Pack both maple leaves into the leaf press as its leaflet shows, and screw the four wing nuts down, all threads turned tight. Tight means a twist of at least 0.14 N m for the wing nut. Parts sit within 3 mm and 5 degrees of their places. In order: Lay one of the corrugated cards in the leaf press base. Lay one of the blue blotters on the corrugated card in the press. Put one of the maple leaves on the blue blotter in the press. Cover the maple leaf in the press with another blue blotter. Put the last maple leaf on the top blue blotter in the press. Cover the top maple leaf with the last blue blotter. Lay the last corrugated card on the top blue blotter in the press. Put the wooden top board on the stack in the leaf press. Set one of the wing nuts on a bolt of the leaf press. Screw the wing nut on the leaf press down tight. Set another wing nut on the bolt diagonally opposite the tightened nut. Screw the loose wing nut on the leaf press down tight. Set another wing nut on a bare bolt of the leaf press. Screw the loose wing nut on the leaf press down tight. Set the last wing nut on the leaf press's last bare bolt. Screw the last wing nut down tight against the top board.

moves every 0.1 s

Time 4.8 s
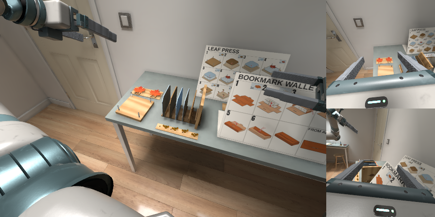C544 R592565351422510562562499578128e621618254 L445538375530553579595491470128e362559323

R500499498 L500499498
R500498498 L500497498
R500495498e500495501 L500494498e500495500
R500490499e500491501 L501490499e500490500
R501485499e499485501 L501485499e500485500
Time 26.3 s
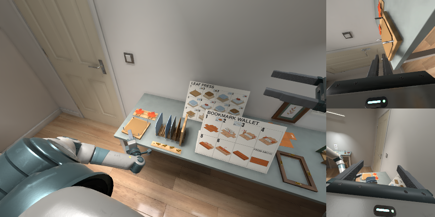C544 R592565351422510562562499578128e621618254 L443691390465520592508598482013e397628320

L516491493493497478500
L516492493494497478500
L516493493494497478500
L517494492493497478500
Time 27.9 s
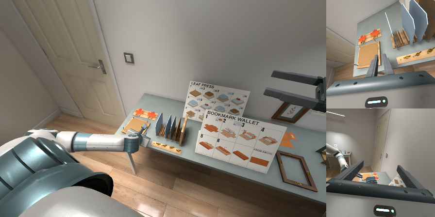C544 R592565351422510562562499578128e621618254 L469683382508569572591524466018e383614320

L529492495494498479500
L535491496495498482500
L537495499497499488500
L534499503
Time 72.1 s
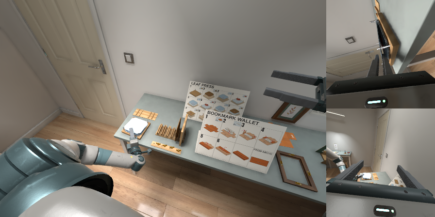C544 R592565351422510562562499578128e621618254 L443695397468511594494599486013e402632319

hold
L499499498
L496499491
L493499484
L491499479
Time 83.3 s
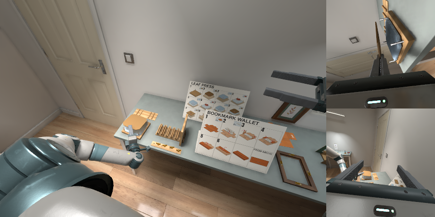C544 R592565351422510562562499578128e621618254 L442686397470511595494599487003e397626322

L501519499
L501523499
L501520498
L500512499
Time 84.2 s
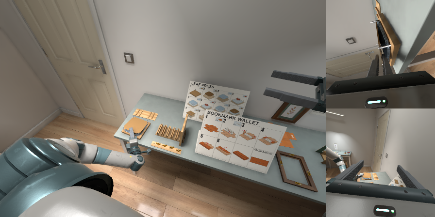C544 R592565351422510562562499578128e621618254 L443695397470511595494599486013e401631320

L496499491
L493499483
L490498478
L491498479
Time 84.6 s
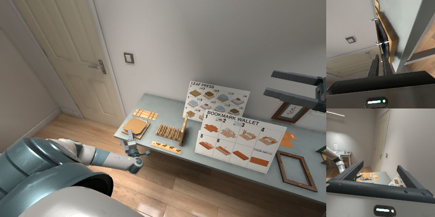C544 R592565351422510562562499578128e621618254 L441695393470512595494599486013e398630318

L494498485
L497500493
L500502499
L501505502
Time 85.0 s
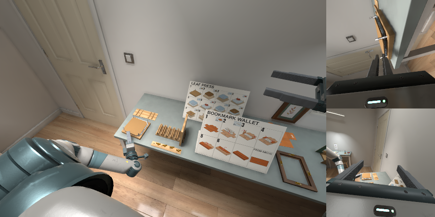C544 R592565351422510562562499578128e621618254 L439695389470511595494599486013e397630317

L502504504
L503502505
L504499506
L503499506
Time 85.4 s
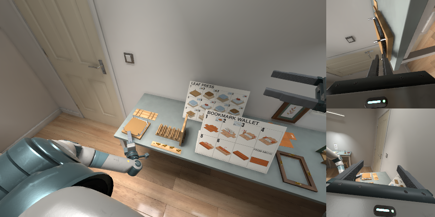C544 R592565351422510562562499578128e621618254 L440696391470511595494599486013e399631317

hold
L501499501
hold
hold
hold
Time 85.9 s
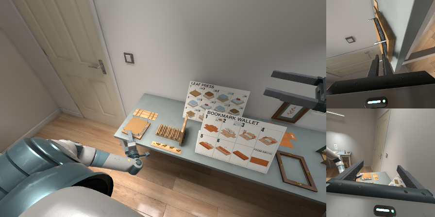C544 R592565351422510562562499578128e621618254 L441696393470511595494599486013e399631318

L499491497
L500483493
L507481484501502494500
L517485474501503487500
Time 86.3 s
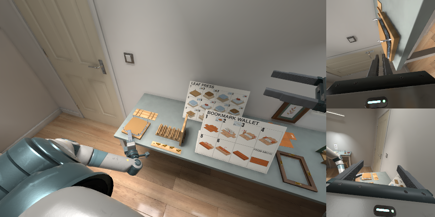C544 R592565351422510562562500578128e621618254 L442692389471513595498599486013e397629318

L526490472501504482500
L532493475501505479500
L535495479502505478500
L536496481502505478500
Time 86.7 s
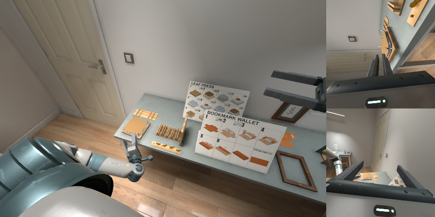C544 R592565351422510562562499578128e621618254 L453689381481518597523597487013e395630315

L537497482501505478500
L537498483501505478500
L537497484501505478500
L537497485501506478500
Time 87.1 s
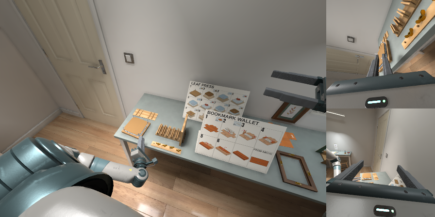C544 R592565351422510562562499578128e621618254 L465689376490520597544589486013e398634312

L538497485501506478500
L539498485501506478513
L538498486501505479500
L538497486501505479500
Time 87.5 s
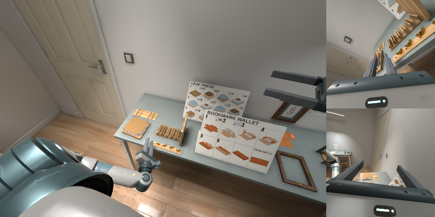C544 R592565351422510562562499578128e621618254 L480688371503520598568572483026e401637309

L538498486501505478500
L538498487501505478500
L539497487501505478500e517511496
L539497488501506478500
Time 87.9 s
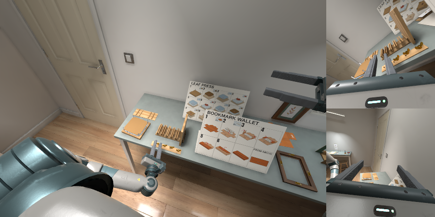C544 R592565351422510562562499578128e621618254 L494688366514516598583551479026e406642306

L539497488501506478500
L538497489501505478500
L539496489501505478500
L539497490501505478500
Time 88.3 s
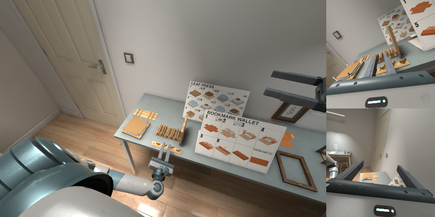C544 R592565351422510562562499578128e621618254 L508687363524510597593527474026e413646304

L539497491501506478500
L539497493501505479500
L536497497501504483500e528509501
L532497501501503487500
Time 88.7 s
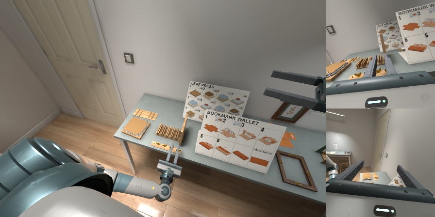C544 R592565351422510562562499578128e621618254 L521686361531502595595505469026e422650302

L520498502
L509499500500502497500
L502499499500501499500
hold
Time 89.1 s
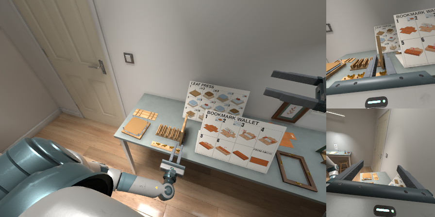C544 R592565351422510562562499578128e621618254 L525686361532500595595500468026e426651303

hold
hold
hold
L499500500
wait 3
L504499513
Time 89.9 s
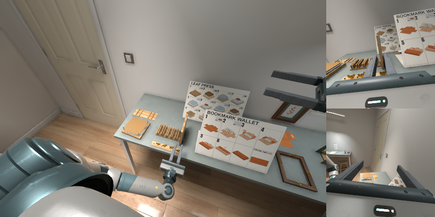C544 R592565351422510562562499578128e621618254 L525686362532500595595500468026e426651303

L508499526
L510499532
L509500527
L506499516
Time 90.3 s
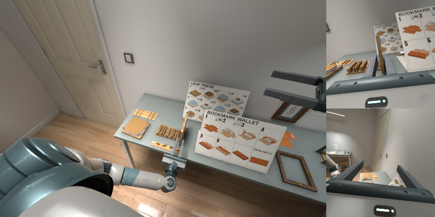C544 R592565351422510562562500578128e621618254 L528686371532500595595500468026e429650307

L502499507
hold
hold
hold
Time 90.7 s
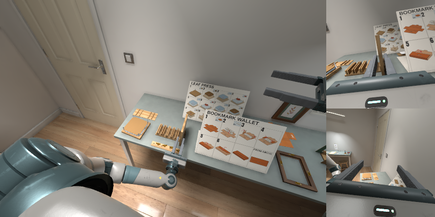C544 R592565351422510562562499578128e621618254 L529686373532500595595500468026e430650308

L500499499500500500474
hold
hold
hold
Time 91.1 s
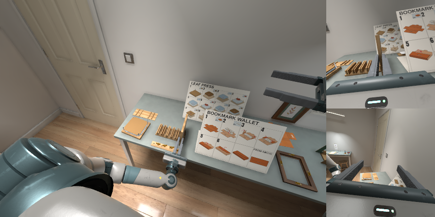C544 R592565351422510562562500578128e621618254 L529686373532500595595500468011e430650308

L499496499
L498483499
L494470501500500499500
L477468506500500496500e472487512
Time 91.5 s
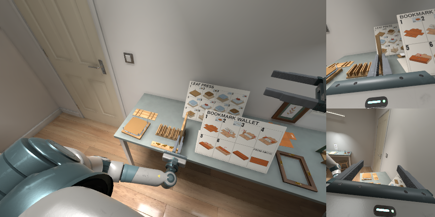C544 R592565351422510562562500578128e621618254 L528680373533502594594499467011e427649309

L459475510499500493500e460481513
L450485512497500488500
L454492510495500483500
L459497509493500480500
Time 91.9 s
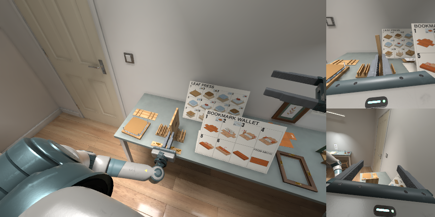C544 R592565351422510562562499578128e621618254 L512676377533502594593483467011e413642312

L463499508493501479500
L464500508493501478500
L464501508493501478500
L463501508493500478500
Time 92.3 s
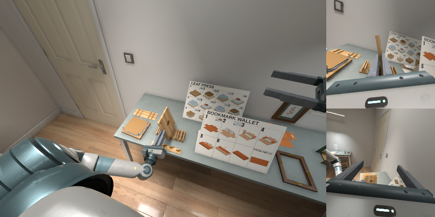C544 R592565351422510562562500578128e621618254 L499676380535502594584456469011e401636312

L463501508493500479500
L463502507492500479500e476481503
L463502507492501479500
L463502508493501479500
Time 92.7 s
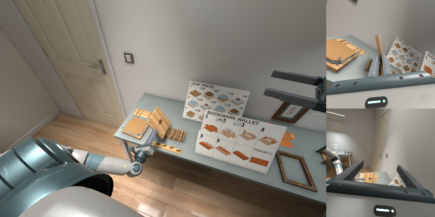C544 R592565351422510562562499578128e621618254 L488678383536502593571435474011e392630312

L464503508493501479500
L463503507492500478500
L464503507492500478500
L464504507492500479500
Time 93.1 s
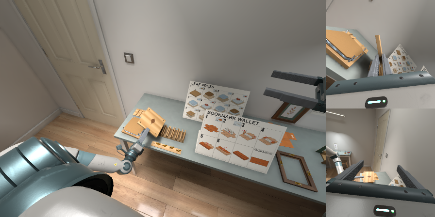C544 R592565351422510562562499578128e621618254 L475679386538502593551416481011e385623312

L464504507493501479500
L464504507492501479500
L464504507492501478500
L464505507492500478500
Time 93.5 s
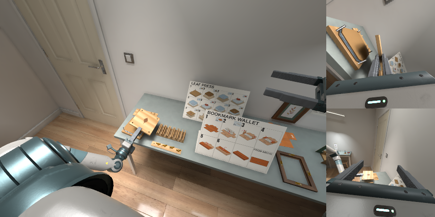C544 R592565351422510562562499578128e621618254 L460682389540501592524403491011e380618312

L463506507493500479500
L459509508494500481500e494490503
L456513509495501485500e495492503
L465517507497500490500
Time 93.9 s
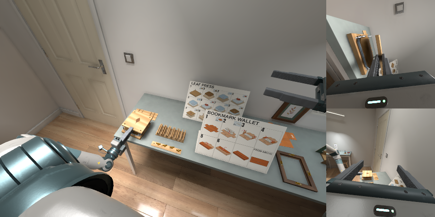C544 R592565351422510562562499578128e621618254 L446686392541500591503400499011e377614312

L479520504498500495500
L492514500
L497506499
hold
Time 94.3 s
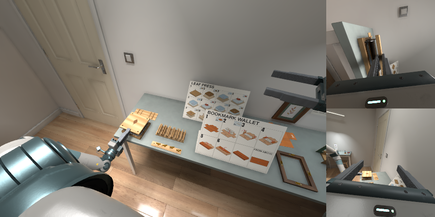C544 R592565351422510562562499578128e621618254 L442691393541500591500400500011e378616311

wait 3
L501498499
hold
L502497498
hold
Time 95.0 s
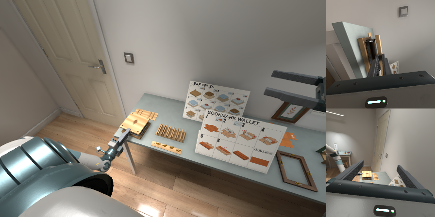C544 R592565351422510562562499578128e621618254 L442691393541501591500400501011e378616311

hold
hold
L500498499
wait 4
L501501499
L501504499
